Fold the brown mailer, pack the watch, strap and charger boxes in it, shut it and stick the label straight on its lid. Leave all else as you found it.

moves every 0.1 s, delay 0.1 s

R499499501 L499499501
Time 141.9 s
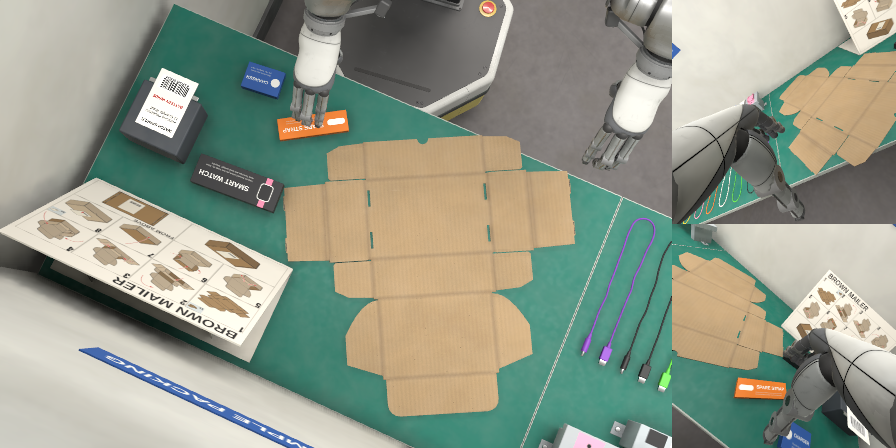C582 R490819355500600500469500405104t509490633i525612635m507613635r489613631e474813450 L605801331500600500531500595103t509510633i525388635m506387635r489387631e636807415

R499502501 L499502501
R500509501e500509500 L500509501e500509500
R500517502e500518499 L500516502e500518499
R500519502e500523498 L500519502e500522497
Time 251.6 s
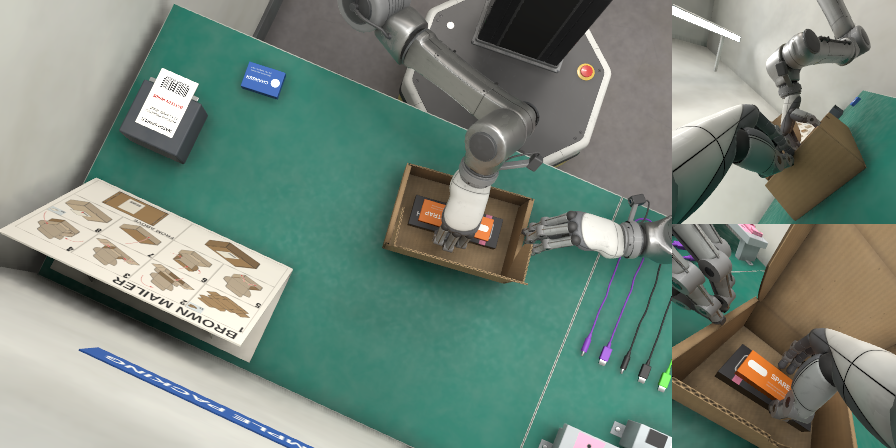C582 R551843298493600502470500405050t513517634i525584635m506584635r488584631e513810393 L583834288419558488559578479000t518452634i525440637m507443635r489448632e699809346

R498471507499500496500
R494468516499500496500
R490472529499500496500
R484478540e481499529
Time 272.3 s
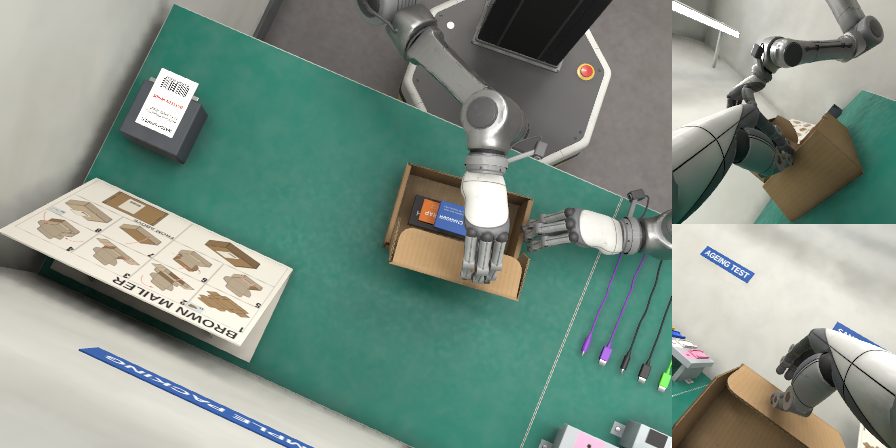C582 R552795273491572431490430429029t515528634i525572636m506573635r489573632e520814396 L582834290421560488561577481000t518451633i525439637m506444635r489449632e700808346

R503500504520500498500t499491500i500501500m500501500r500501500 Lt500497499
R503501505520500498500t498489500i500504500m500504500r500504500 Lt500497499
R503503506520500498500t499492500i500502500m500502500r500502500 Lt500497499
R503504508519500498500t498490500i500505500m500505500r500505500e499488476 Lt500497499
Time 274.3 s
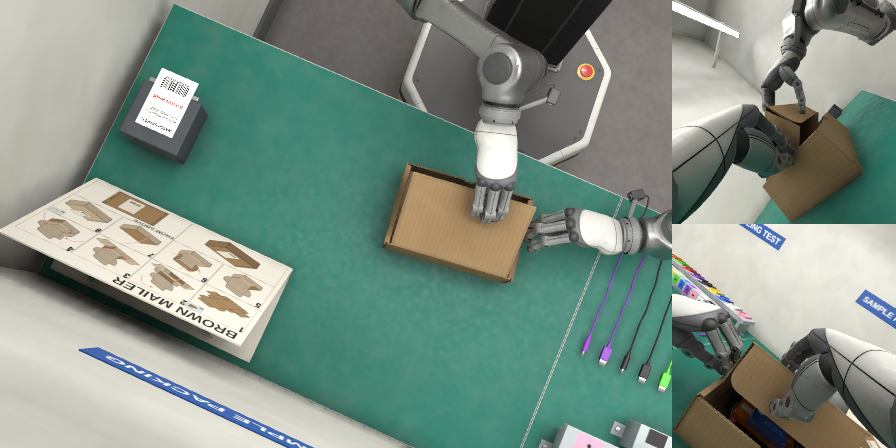C582 R561820303494586450488450414043t513519634i525580635m507578635r489575631e519817415 L582834290421560488561577481000t518451633i525439637m506444635r489449632e700808346

R502522510484499502500t500506500 Lt500497499
R496516513493499501500t499506500i500498500 Lt500497499
R489510518504499500500t500505499 Lt500497499
R490506518510499498500t500501500i500499500m500499500 Lt500497499
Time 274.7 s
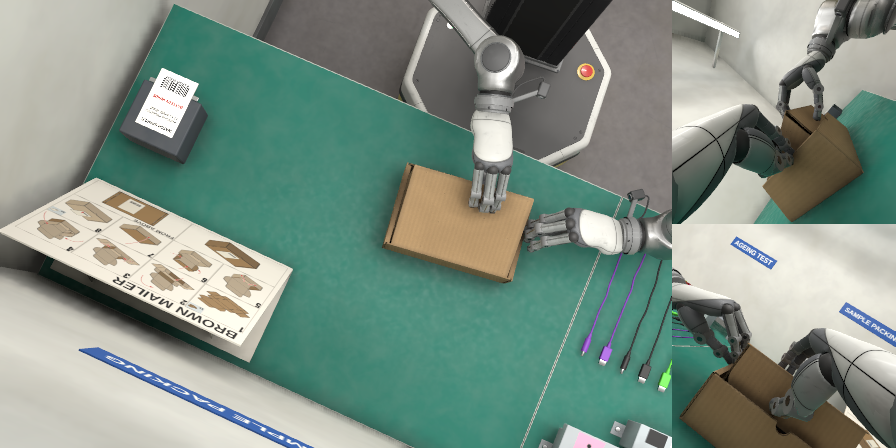C582 R561827308491578438490437423042t514521634i525579635m507578635r489575631e523818431 L582834290421560488561577481000t518451633i525439637m506444635r489449632e700808346

R496507515512499498500t500498500e488496499 Lt500497499
R501510511510500499500i500500499m500499500r500501500e494498497 Lt500497499
R502514509507500500500t499497500i500501500m500499499e498499499 Lt500497499
R501516507505500500500t500497500m500499499r500502500 Lt500497499
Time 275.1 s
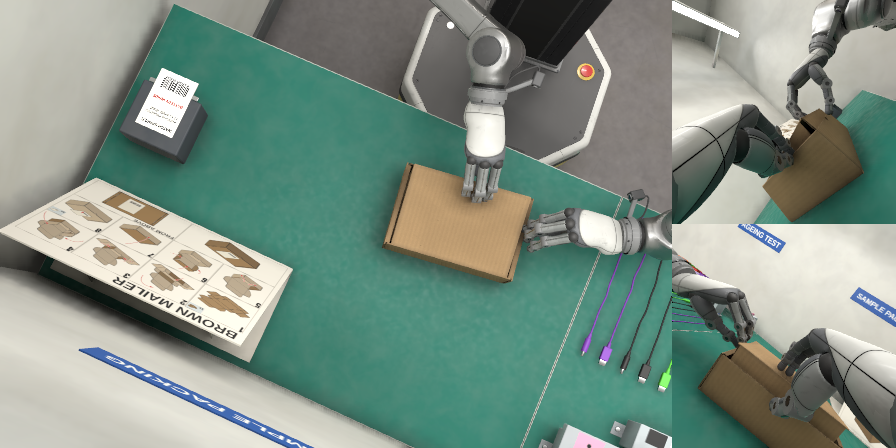C582 R560830313494586450489449415043t514520634i525579635m507580636r489574631e519816433 L582834290421560488561577481000t518451633i525440637m506444635r489449632e700808346

R501517504504500499500t499497500i500503500m500500499r500503500 Lt500497499
R500513502i500503500m500500499r500503500 Lt500497499i499508497
R500507502 Lt500497499
R500496503499500500500t500499500 L501499501t500499499i499507497m501500500r500498500
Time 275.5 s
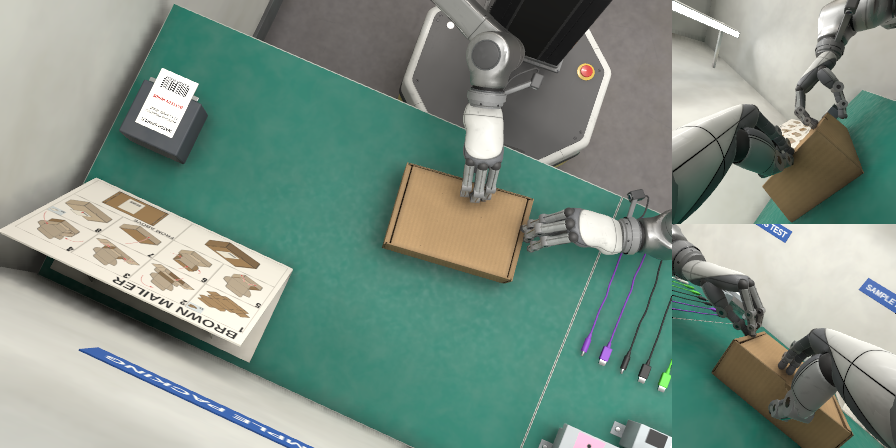C582 R560836315494588453489453412049t513517634i525582635m507582635r489578631e520816434 L582834290421560488561577481000t518451633i525440637m506444635r489449632e700808346

R500488505498500501500 L503492500t499502500i499505498m500499500r500496500
R501481507496500501500m500501500r500502500 L505486500t499508501i500499499m500495501r500492500
R502479508496500500500t500501500r500506500 L506481500t498511501i500494500m500492501r500489500
R502484507497500500500m500502501 L504486501t498510501i500493500m500492501r500489500
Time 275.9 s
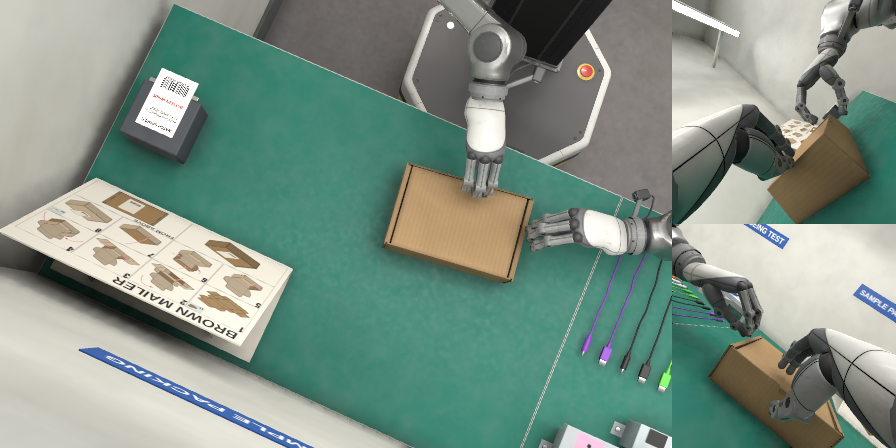C582 R560831317494586450489450414050t513516634i525583635m507582635r489579631e520816436 L584831289421560489561577481000t517456634i525441635m506441635r489443631e702807345

L502493500m500495500
hold
hold
hold
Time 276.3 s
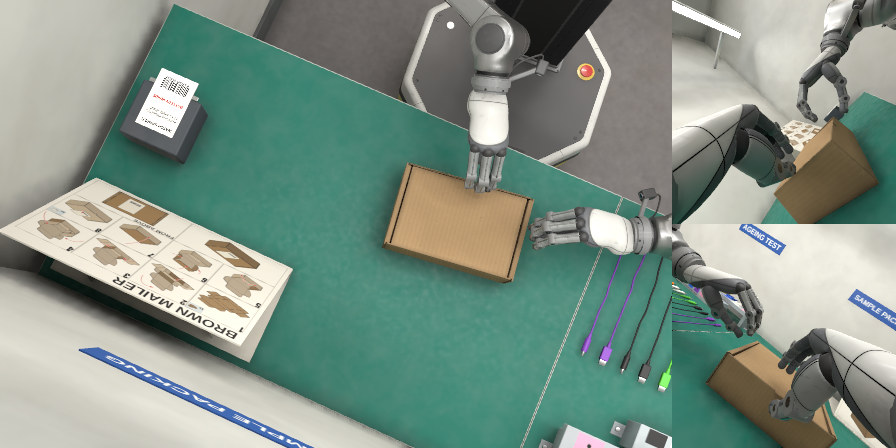C582 R561829318494586449489449415050t513517634i525583635m507584636r489584631e520816437 L585828289421560488561577481013t516464635i525435635m506434635r489434631e704806344

hold
L500499502
L500499503
hold
hold
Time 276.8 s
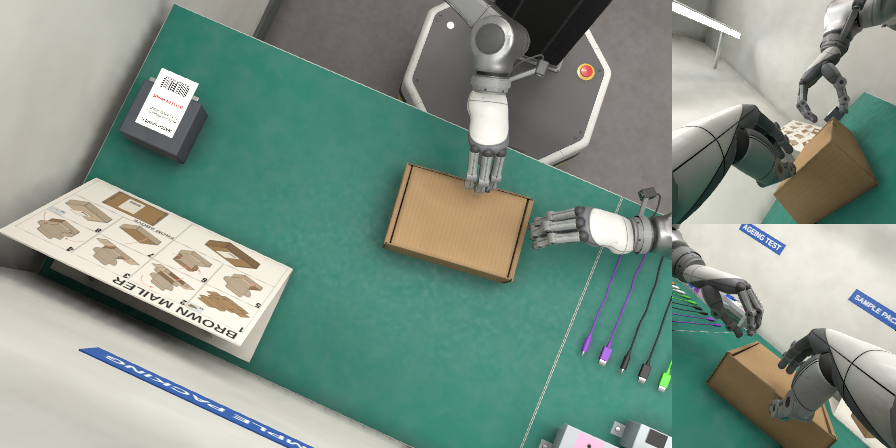C582 R561829318494586449489448415050t513517634i525583635m507584636r489584631e520816437 L585828290421560488561577481013t516464635i525435635m506434635r489434631e704806345

hold
R496498499500498498500t500501500e489497496
R491496497501496496500t500502500i500499500m500498500r500499500e479493494 Le502497496
R482493494503493492500t500505500i500498500e464486491
R475490492504490489500t500502500i500499500e451477490
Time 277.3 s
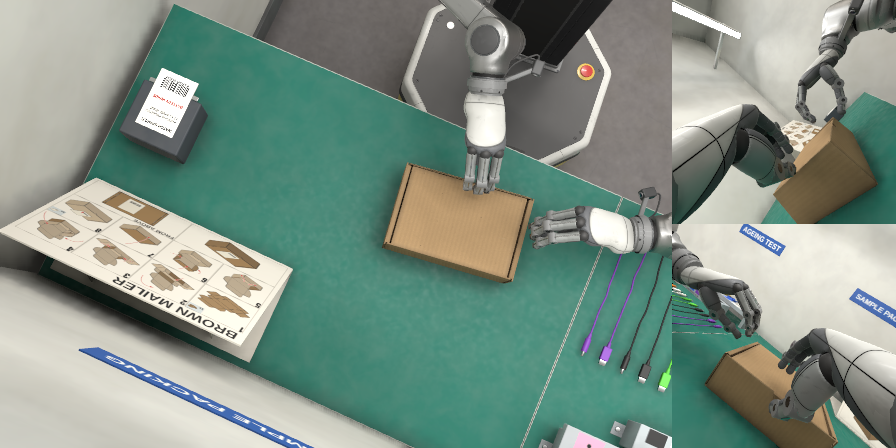C582 R559828317497586449490449414049t513518634i525583635m507583636r489584631e516815436 L585828290421560488561577481013t516464635i525435635m506434635r489434631e705806344

R471488490504487487500t500504500i500498500m500498500r500498500e441468488
R469487489504487486500t500508498i499495499m500497499r500497500e438461487 L499499500
R469487488504487485500t500501500i500499500m500499500e440456486 L495498498501500499500
R470488488504487485500t500505500i500497500m500498500r500497500e443451484 L489496495502500497500
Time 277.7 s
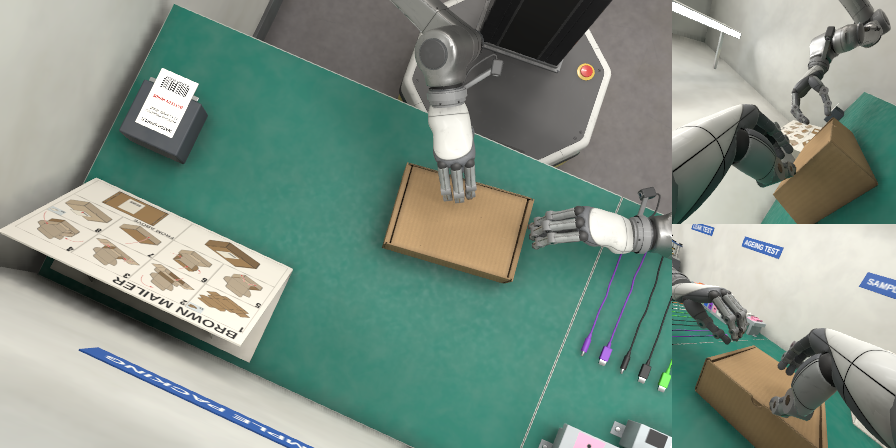C582 R549824313520587456496455411041t514523634i525580635m507580635r489582631e494803432 L584828290421560488561577481013t516464635i525435635m506434635r489434631e705805344

R469488488504487485500t500498501i500501501r500499500e447446482 L478493490503499495500
R469488488505486485500t500502500i500499500r500497500e452442478 L469491486504498493500
R469488488505486485500t501509498i500494499m500496499e457437472 L464489484504497492500
R470489487504487485500t500501500i500498500m500498500e461431464 L465488484504497492500
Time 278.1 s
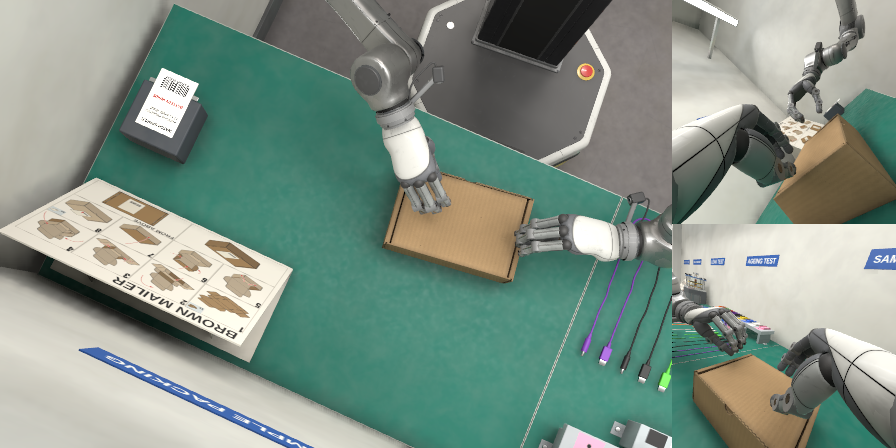C582 R538819309546583467505461408038t514525634i525579636m507579635r489579631e473782425 L576826286425566490566573485013t516464635i525435635m506434635r489434631e701802334

R470489487504487486500t499500500m500499500r500498500e468426454 L472490488503498494500
R470490488505487486500t500503500i500498500m500499500r500497500e477426449 L482493492502499496500
R469489488504488486500t500499500i500498500m500498500r500498500e488437449 L492496497501499498500
R468490491503489488500t500504500i500497500r500498500e497457457
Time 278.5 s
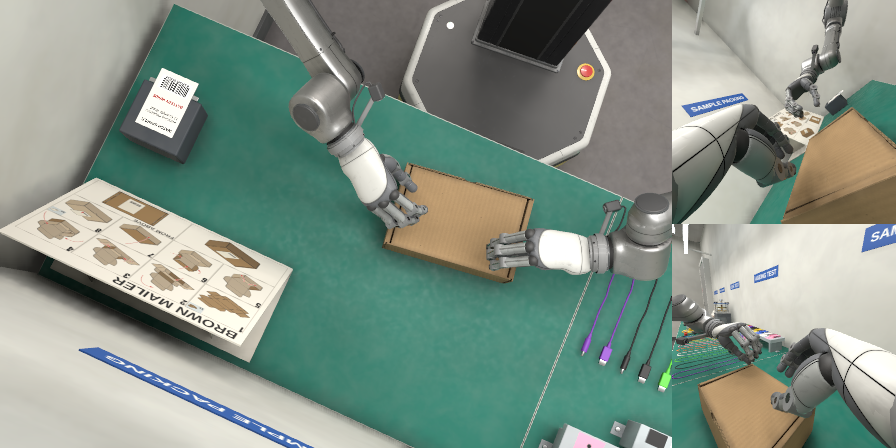C582 R527815304567572482514463408032t515528634i525576635m507576635r489576631e459753409 L564823280432573492573567490013t516464635i525435635m506434635r489434631e694796321

R469494501501494493500t500497500i500499500
R469500513498500499500t500501500
R467505524495508504500t500497500m500499500
R466507531492513507500
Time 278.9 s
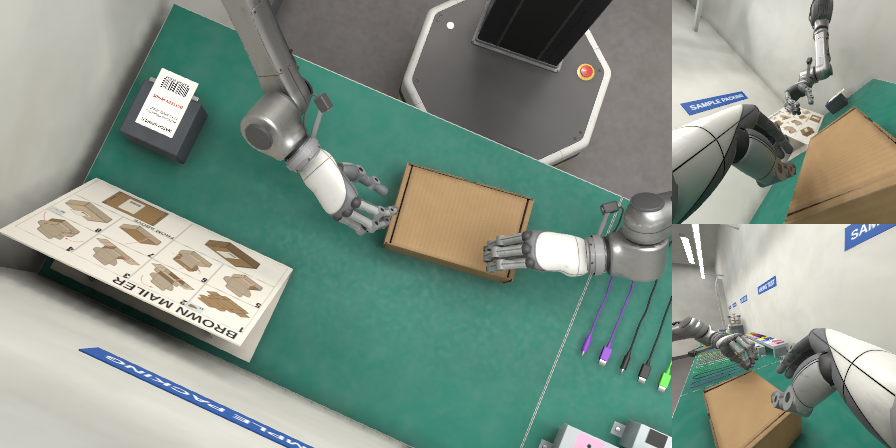C582 R513812304576564488517462409029t515529634i525573635m507575635r489574631e457742402 L564823280432573492574567490013t516464635i525435635m506434635r489434631e694796320

R467509534491514509500i500501500
R468509533491514509500
R468509531491515509500
R468510532491515509500
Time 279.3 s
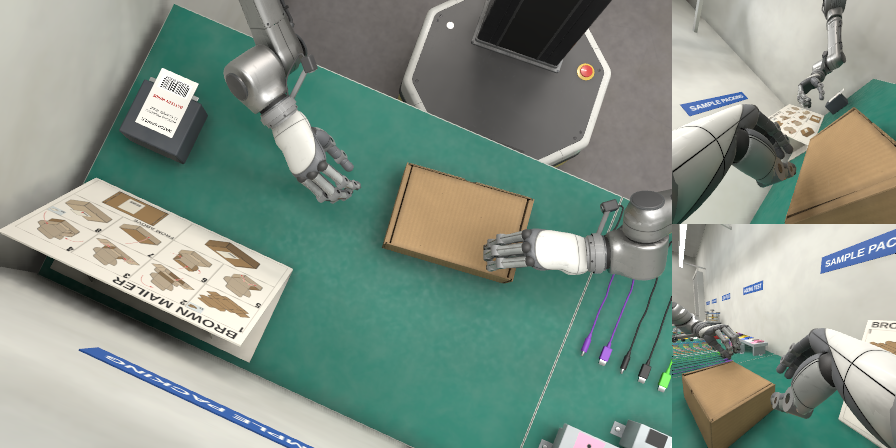C582 R498815316564569467505453412030t515527634i525574635m507574635r489574631e456745425 L564823281432573492574567490013t516464635i525435635m506434635r489434631e694796320

R467510533491515509500e511513551
R467510533490516509500e513513547
R468509532490516510500e516516545
R468510532491515510500e518518542
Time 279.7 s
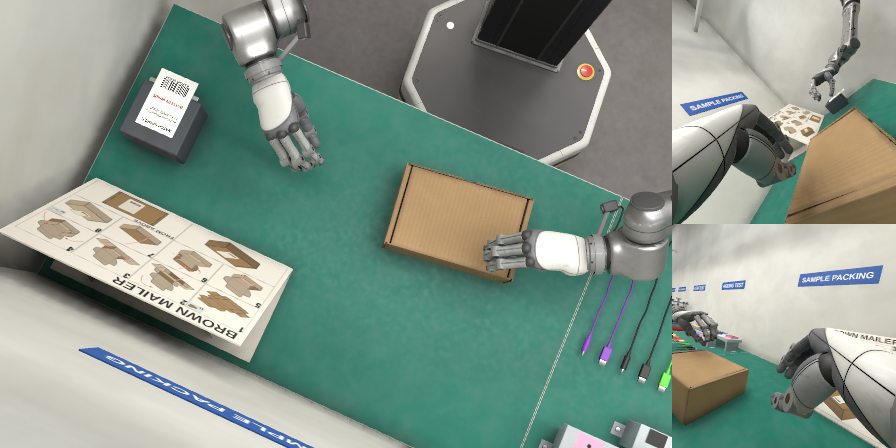C582 R484820328545571446494442419030t515527634i525574635m507574635r489574631e461749446 L564823280432573492574567490013t516464635i525435635m506434635r489434631e694796320

R468510532491515509500e519518538
R467511531490516509500e519518532
R467511531490516509500e520519529
R467511531490516509500e520520525
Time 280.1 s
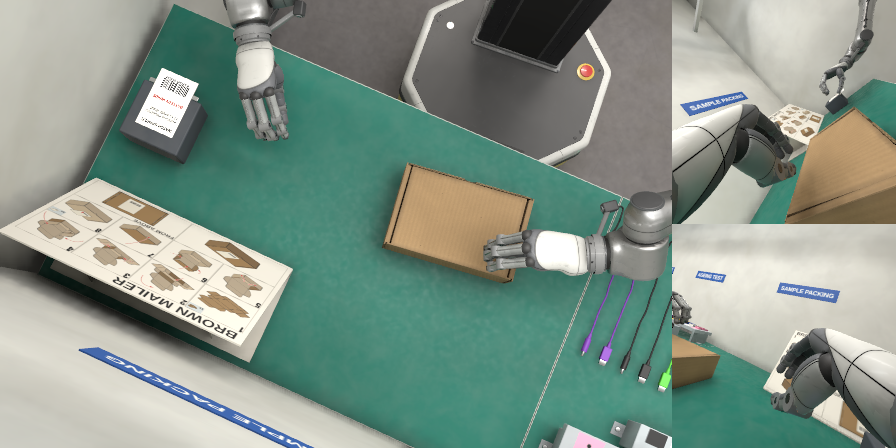C582 R469824341522568430486431429030t515527634i525574635m507574635r489574631e468755462 L564823280432573492574567490013t516464635i525435635m506434635r489434631e694796320

R468511531490516509500
R467512531490516510500
R467512530491516510500
R468512530491515509500
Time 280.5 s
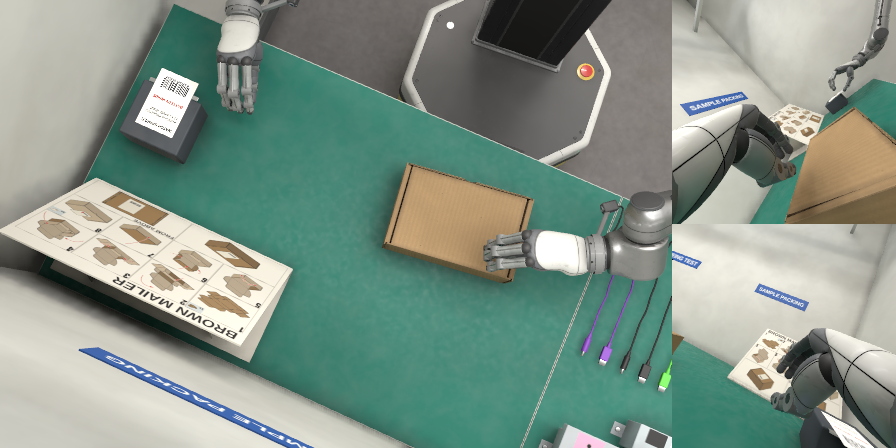C582 R454828353497559419482420442030t515527634i525574635m507574635r489574631e477762472 L564823280432573492574567490013t516464635i525435635m506434635r489434631e694796320

R468511530490515509500
R468511529490516509500e518527501
R469512528490516509500
R471511525491514509500
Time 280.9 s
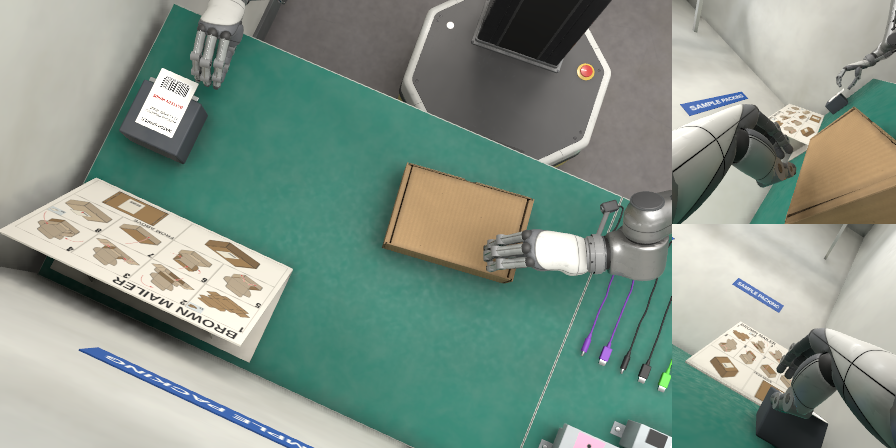C582 R439832366472547416482412457030t515527634i525574635m507574635r489574631e484771475 L564823280432573492574567490013t516464635i525435635m506434635r489434631e694796320

R479508519493511507500
R487505511495507504500
R495502505
hold
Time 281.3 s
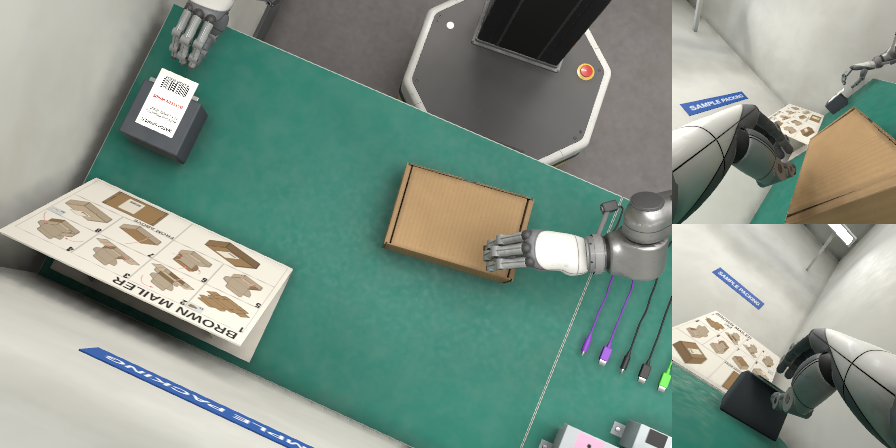C582 R429835375455535418485406468030t515527634i525574635m507574635r489574631e489780473 L564823280432573492574567490013t516464635i525435635m506434635r489434631e693796320

R501499500500501500500
hold
hold
hold
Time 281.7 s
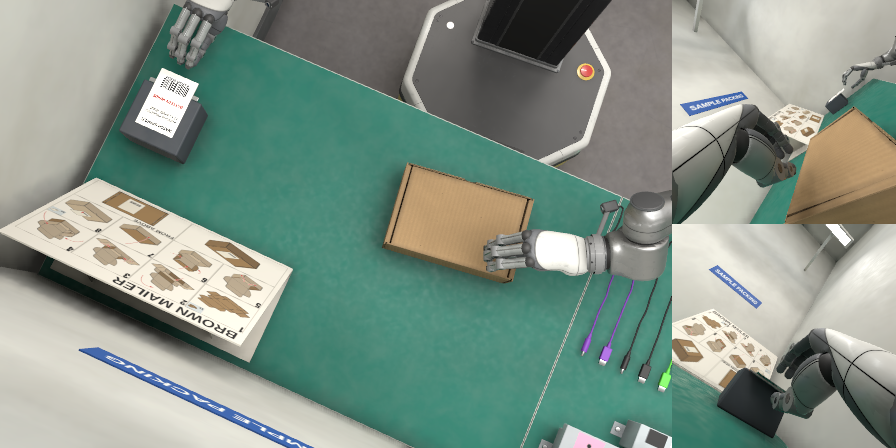C582 R428836375454534418485406469030t515527634i525574635m507574635r489574631e490781473 L564823280432573492574567490013t516464635i525435635m506434635r489434631e694796320

hold
R502498499 L502499500
R503498499
hold
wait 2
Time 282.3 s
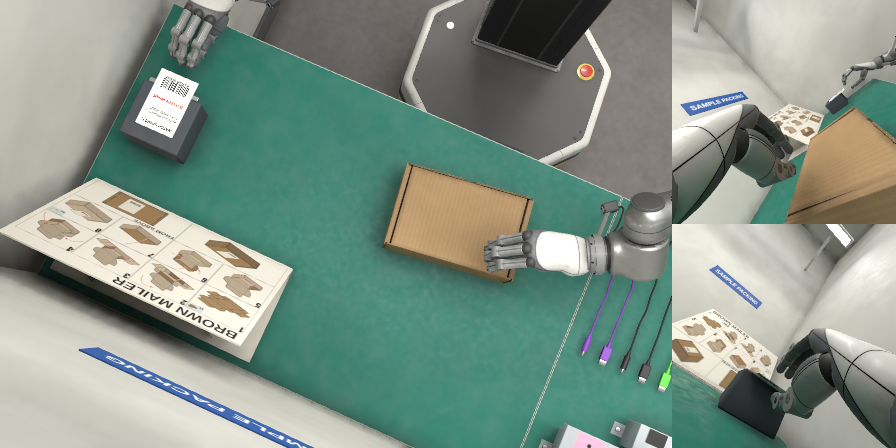C582 R429836375454534418485406469030t515527634i525574635m507574635r489574631e490781473 L564823280432573492574567490013t516464635i525435635m506434635r489434631e694796320

R498498495t500502500i500497500m500498500r500498500
R495499489i500499500m500499500r500495500
R491499483t500507499i500497499m500498499
R490500482500500501500t500501500i500498500m500498500r500498500
R492499484t500502501i500497501m500496501r500497500
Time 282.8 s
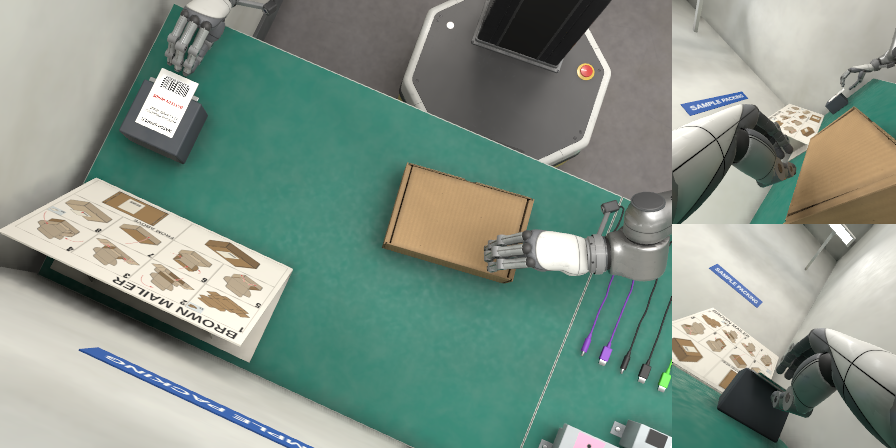C582 R426836371454534418485406469026t515530634i525572635m507572635r489570631e489782470 L564823280432573492574567490013t516464635i525435635m506434635r489434631e694796320

R496500490t500501501r500497500
R499500495t500503500i500495500m500495500
R500499499t500501499i500498499m500499499 L502499501
Rt500506499i500496499m500498499
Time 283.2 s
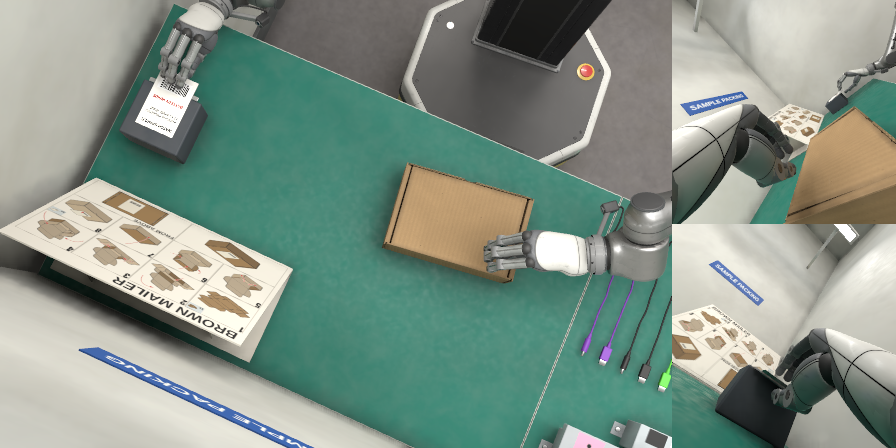C582 R423836366454534418486406469020t516532634i525568636m507568636r489567631e488784465 L564823280432573492574567490013t516464635i525435635m506434635r489434631e694796320

Rt500500501i500498500m500498500r500499500
Rt500502501i500496501m500496501r500495500
Rt500503500i500496500m500496500
Rt501505500i500494500m500495500r500495500
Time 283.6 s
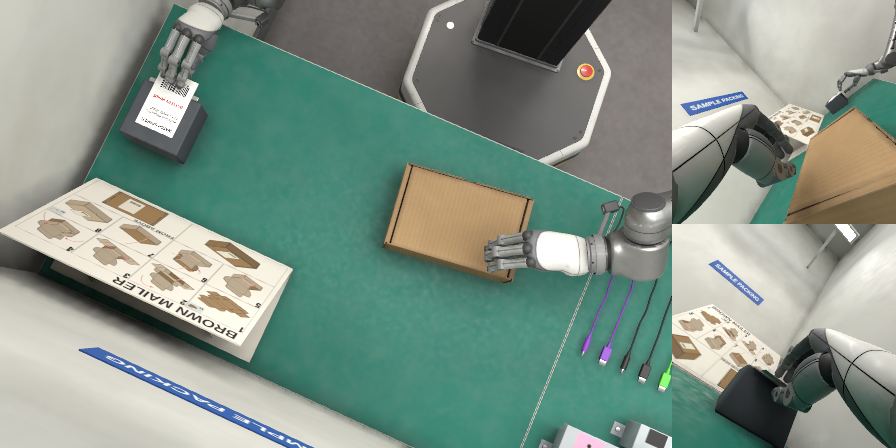C582 R423836366454534418486406469014t516535634i525565636m507565635r489565631e488784465 L564823280432573492574567490013t516464635i525435635m506434635r489434631e694796320

Rt501505500i500494500m500494500r500495500
Rt501504500i500495500r500495500
Rt501505500i500500499m500494500r500495500
Rt501504500m500500499
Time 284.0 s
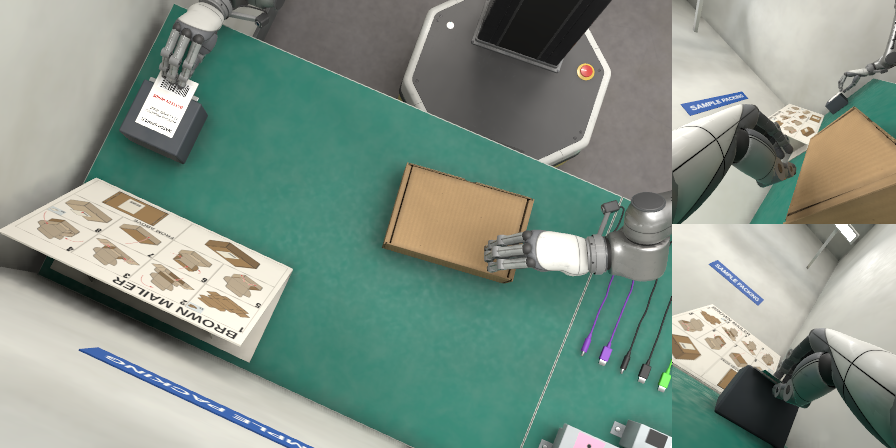C582 R423836366454534418486406469003t517540634i525559636m507559636r489558632e488784465 L564823280432573492574567490013t516464635i525435635m506434635r489434631e694796320

Rt501504500
Rt500502499i500497500m500496499
R501499500t500506498i499494499m499494499r500497499
R501496499t501511496i498491498m499493498r500496498
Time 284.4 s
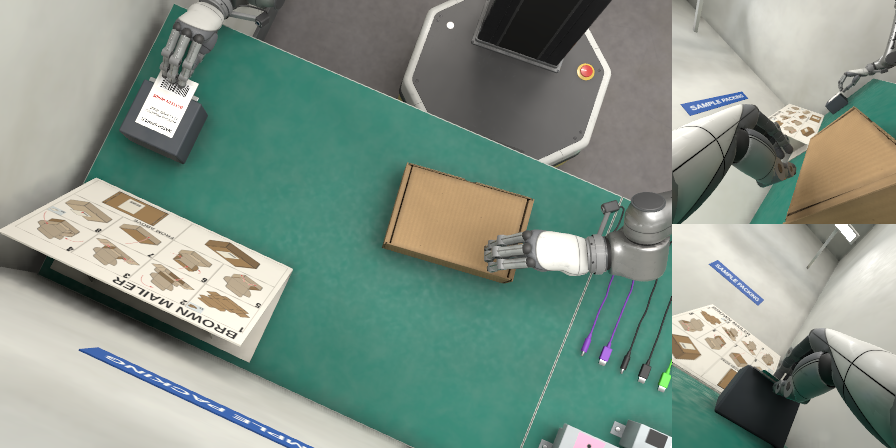C582 R423836366454534418486406469000t517543635i525560635m507559636r489557632e488784466 L564823280432573492574567490013t516464635i525435635m506434635r489434631e694796320

R501492499t501513495
R500485499t501514495e494490505
R500479498t501514495m500495498r500498499
R500472499t501513496i500495498
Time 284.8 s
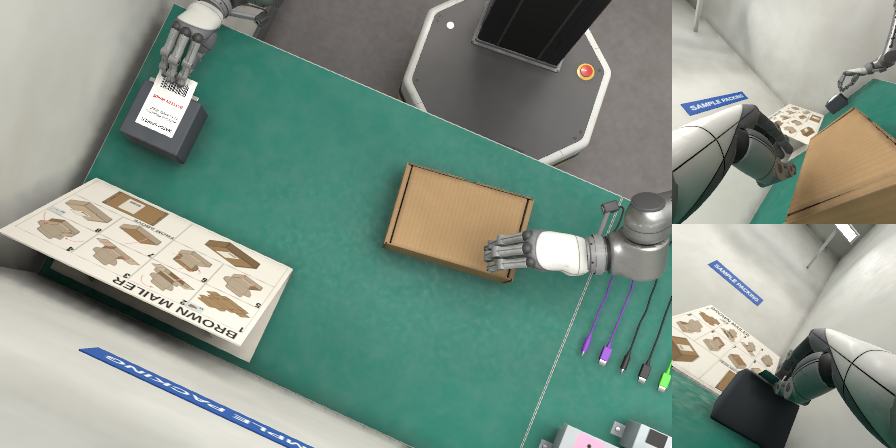C582 R423833365454534418486406469000t517543634i524556635m506557636r489556631e487782467 L564823280432573492574567490013t516464635i525435635m506434635r489434631e694796320

R502469500t501512496m500495498
R506467499t500511496i499494498
R514469496500499500500t500511496
R527476490t500511496e502491513
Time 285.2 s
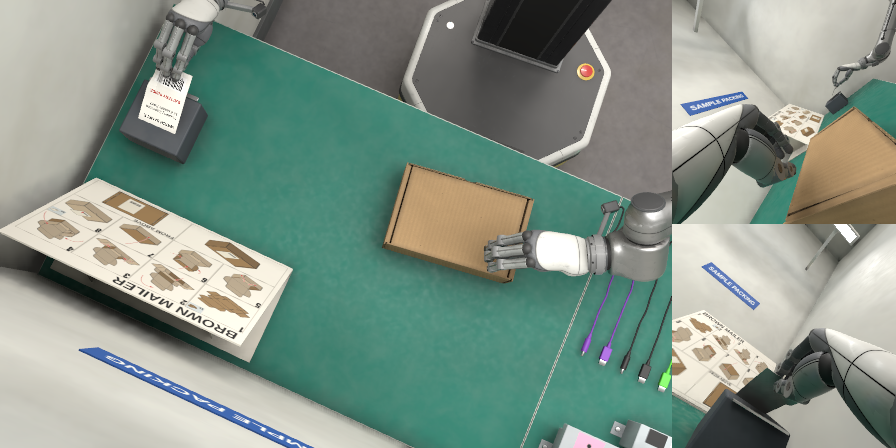C582 R424822365454534418486406469000t518545634i525557635m506557636r489554630e485775473 L564823280432573492574567490013t516464635i525435635m506434635r489434631e694796320

R539484484499499500500t500511496i499493497
R548491480499498500500t500511496
R552493479t500511496
R553495479500498500500t500511496e515516502
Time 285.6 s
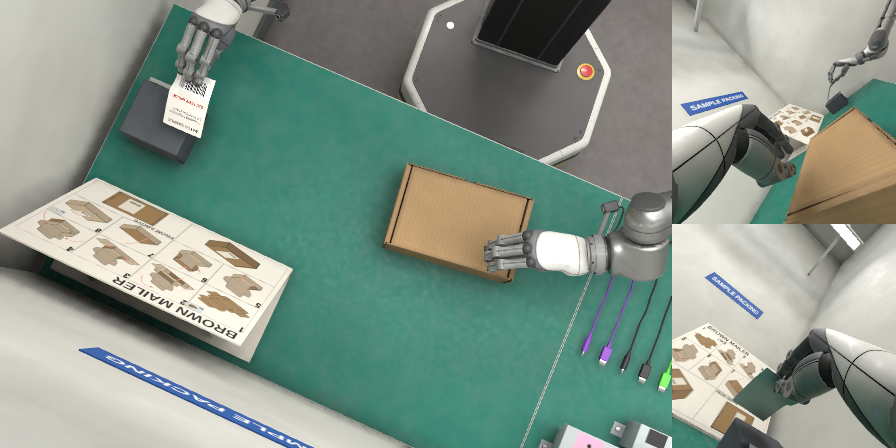C582 R437815358455534417486406469000t518545634i525557635m506557636r489554630e489775478 L564823280432573492574567490013t516464635i525435635m506434635r489434631e694796320

R553495479500498500500t500511496e514516499
R553495478500497500500t500511496e514518497
R553495478t500511496e516521495
R552495478500498500500t499511496e517522493
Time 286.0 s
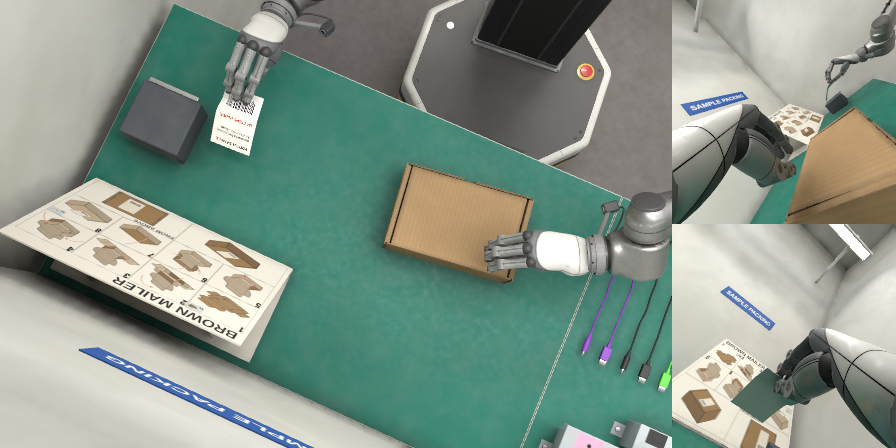C582 R459813349457534417486406468000t518545634i525557635m506557636r489554630e496782478 L564823280432573492574567490013t516464635i525435635m506434635r489434631e694796320

R551496479500498500500t499511496e517522491
R550498479500497500500t499511496e517522488
R550499479500497500500t499511496e517523486
R550500478t499511496e518523484
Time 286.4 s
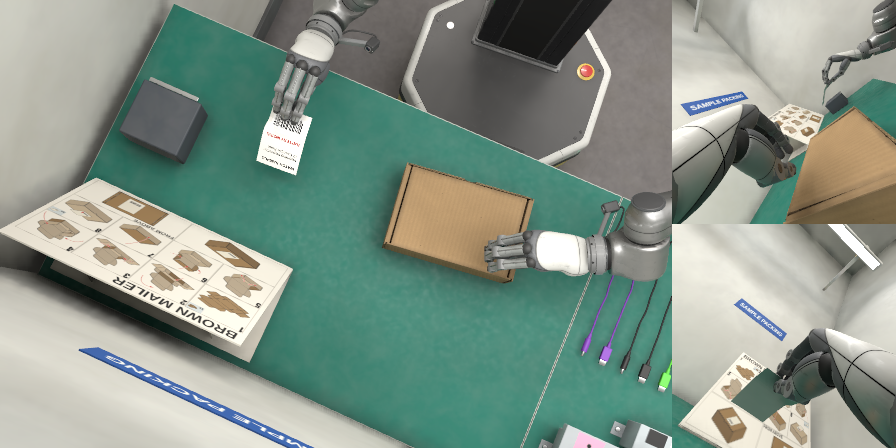C582 R479812340459534416487406468000t518545634i525557635m506557636r489554630e503792475 L564823280432573492574567490013t516464635i525435635m506434635r489434631e694796320

R550501478500498500500t499511496e519524483
R549501478501497500500t499511496
R549501479t499511496
R549500479501498499500t499511496
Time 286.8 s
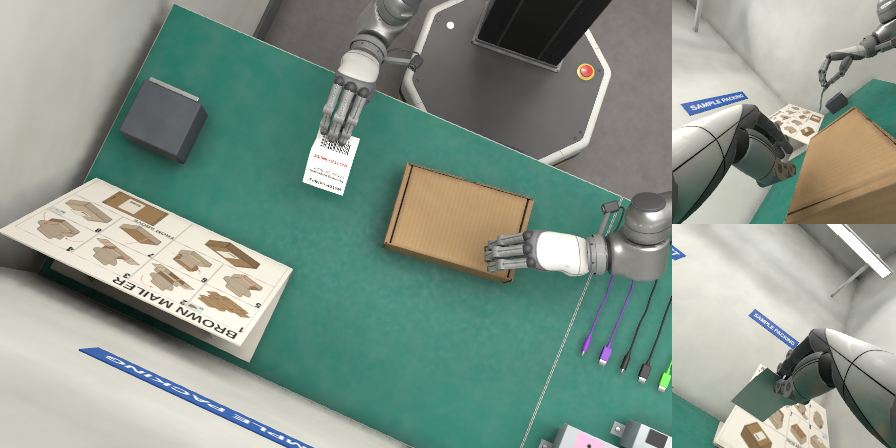C582 R499812330460535415488406467000t518545634i525557635m506557636r489554630e511801468 L564823280432573492574567490013t516464635i525435635m506434635r489434631e694796320

R549500479500498499500t499511496
R549501479500497500500t499511496
R548501479501497500500t499511496
R547501479t499511496
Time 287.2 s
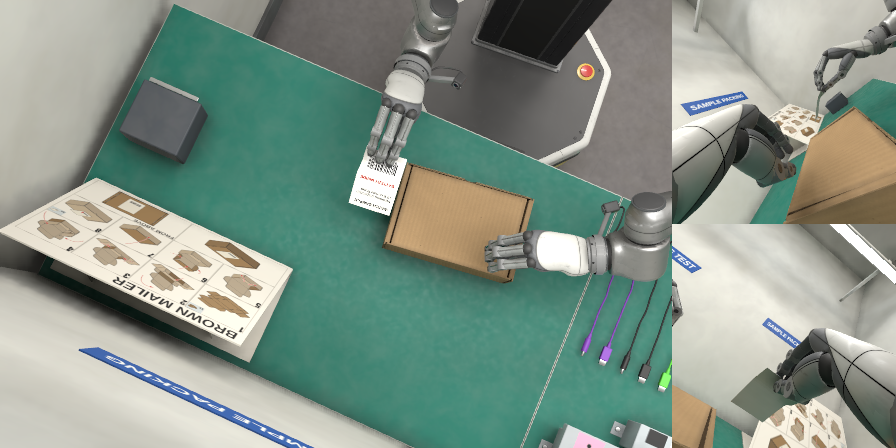C582 R519813321463536414488407466000t518545634i525557635m506557636r489554630e522810459 L564823280432573492574567490013t516464635i525435635m506434635r489434631e694796320

R547500480501498500500t498511496
R546501481t498511496e522513475
R543500482500498499500t498511496e520511475
R533500486500498499500t498511496e517508481
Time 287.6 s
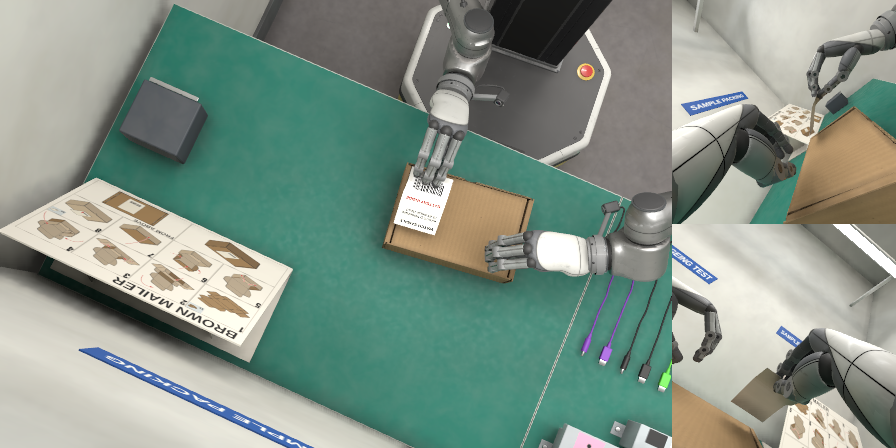C582 R538813311464537414489407465000t518545634i525557635m506557636r489554630e532817449 L564823280432573492574567490013t516464635i525435635m506434635r489434631e694796320

R522500491t498511496
R510500496t498510496
Rt498510496
Rt498511496
